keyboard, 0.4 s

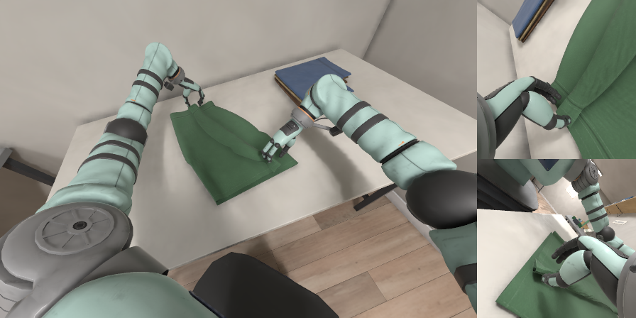R 64 400 279, -24 97 -11, -86 -26 -44, 33, tips 13 16 105, 18 62 105, 3 62 105. L -240 401 588, -26 96 -4, -85 -25 -46, 35, tips 12 -16 104, 18 -63 106, 3 -63 105. Base. Head 28 42. Camera 448, -10 82 57, 99 12 0

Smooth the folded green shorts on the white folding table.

R> r27 z13 thumb 0 -4 0 index 0 4 0 middle 0 4 0 L> r27 z13 thumb 0 5 0 index 0 -5 0 middle 0 -5 0
